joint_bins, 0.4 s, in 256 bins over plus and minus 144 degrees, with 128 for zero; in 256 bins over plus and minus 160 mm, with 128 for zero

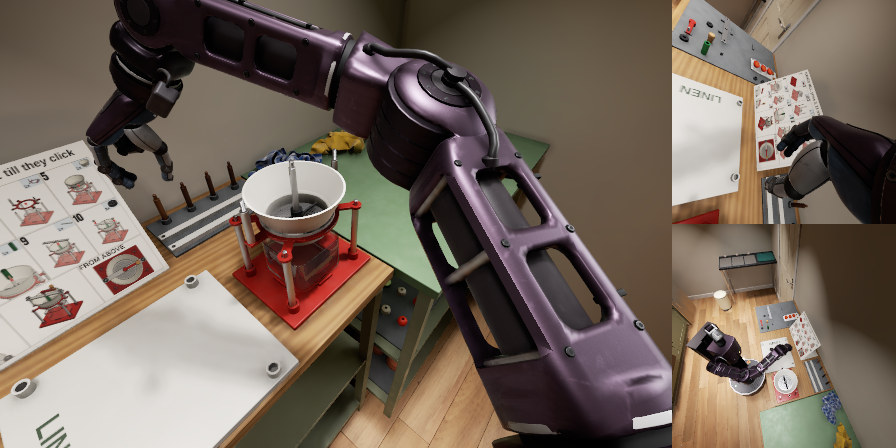R joints 110 4 -85 63 113 -69 -27, 530 137 313, 15 -5 -99, 9 99 -4, 35, tips 12 16 105, 20 63 105, 5 63 105, -9 34 55, -18 33 49. Torso joints 661. Base. Head -14 41. Camera 136 -22 530, 73 -18 -66, -24 -97 0

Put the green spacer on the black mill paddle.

128 128 128 128 128 128 128 110 128 128 128 128 128 128 128 128 128 128 128 128 128 128 128 128 76 201 138 128 128
